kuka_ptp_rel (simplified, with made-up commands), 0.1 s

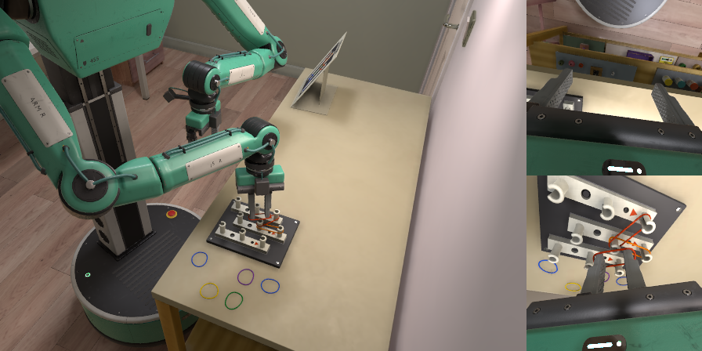R joints 50 6 -80 85 36 -96 115, 531 45 880, 19 -17 -97, 66 75 0, 26. L joints 22 35 -69 135 34 -106 98, 275 110 920, 0 -1 -100, -30 95 -1, 110. Torso joints 792. Base. Camera 941 -489 1632, -44 58 -68, 77 64 5

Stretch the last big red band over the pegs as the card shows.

R: GRIP(26.0)
